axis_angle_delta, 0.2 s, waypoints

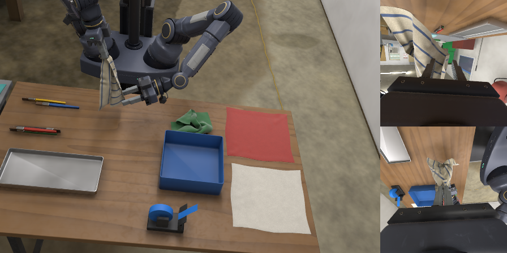R 468 -47 347, 0 25 -97, -100 0 0, 2. L 490 25 164, 33 -91 -26, 94 34 0, 41. Base. Camera 1624 181 1248, -68 7 -73, -3 99 12

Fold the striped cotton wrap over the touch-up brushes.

right position: 0.0 0.0 0.0; gripper: 0.0
left position: 0.3 -0.7 -0.3
base: 0.0 0.0 0.0
